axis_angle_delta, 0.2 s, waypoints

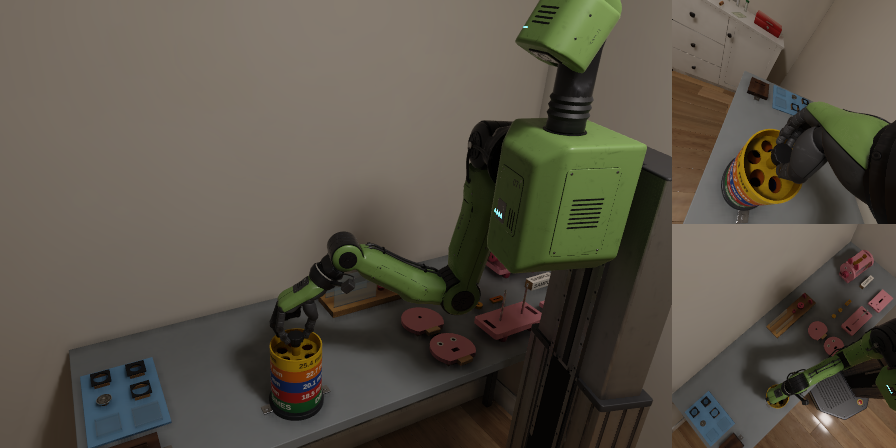R 486 -159 187, 0 2 -100, 100 -6 0, 26, tips 8 26 123, 24 66 125, 7 68 124, -10 40 60. Base. Camera 577 782 904, -17 -89 -43, -98 17 2

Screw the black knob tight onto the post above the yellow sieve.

position: -0.1 -0.4 -0.1; rotation: 0.57 -0.16 -0.81 28.4; gripper: 1.1; thumb: 1.3 3.1 -1.1; index: -0.3 -1.5 -0.5; middle: -0.1 -1.5 -0.5; ring: 0.0 0.1 -0.2
base: 0.0 0.0 -0.1
